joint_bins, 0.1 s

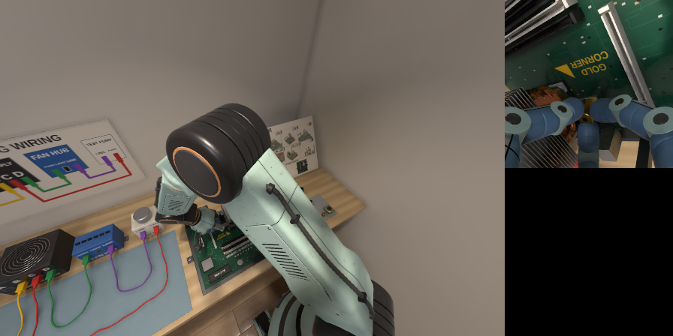R joints -32 33 111 -36 49 28, 390 144 52, 5 -43 -90, 84 51 -19, 9, tips 0 -13 146, 10 4 144, -11 6 146. Torso joints 292. Base. Camera 43 172 697, 63 -33 -70, -47 -88 0

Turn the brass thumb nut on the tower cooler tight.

128 129 127 129 129 170 0 128 128 128 128 128 128 128 128 128 128 128 128 128
